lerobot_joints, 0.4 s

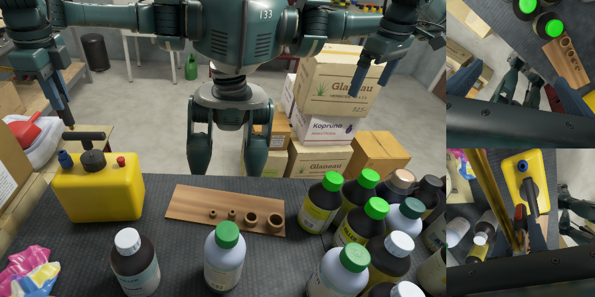R joints 104 71 -82 97 -82 111 -63, 420 -403 418, -1 1 -100, -100 -1 1, 21. L joints 123 73 -93 123 -66 108 -96, 327 307 438, 1 0 -100, 52 -85 0, 110. Torso joints 451. Base. Camera 908 -79 731, -75 5 -66, 1 100 6
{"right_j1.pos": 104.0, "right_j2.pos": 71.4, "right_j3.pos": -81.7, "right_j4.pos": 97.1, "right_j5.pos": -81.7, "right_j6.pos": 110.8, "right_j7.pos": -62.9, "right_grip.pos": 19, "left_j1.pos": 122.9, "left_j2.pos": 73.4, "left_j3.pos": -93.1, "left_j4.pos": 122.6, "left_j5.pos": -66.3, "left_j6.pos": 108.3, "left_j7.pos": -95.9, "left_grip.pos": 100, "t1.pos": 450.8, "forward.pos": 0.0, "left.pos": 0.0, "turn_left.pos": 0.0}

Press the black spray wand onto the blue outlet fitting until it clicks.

{"right_j1.pos": 99.6, "right_j2.pos": 77.5, "right_j3.pos": -82.5, "right_j4.pos": 91.3, "right_j5.pos": -87.3, "right_j6.pos": 107.1, "right_j7.pos": -78.3, "right_grip.pos": 0, "left_j1.pos": 122.9, "left_j2.pos": 73.4, "left_j3.pos": -93.1, "left_j4.pos": 122.5, "left_j5.pos": -66.3, "left_j6.pos": 108.4, "left_j7.pos": -95.9, "left_grip.pos": 100, "t1.pos": 450.8, "forward.pos": -0.1, "left.pos": -0.2, "turn_left.pos": 0.0}
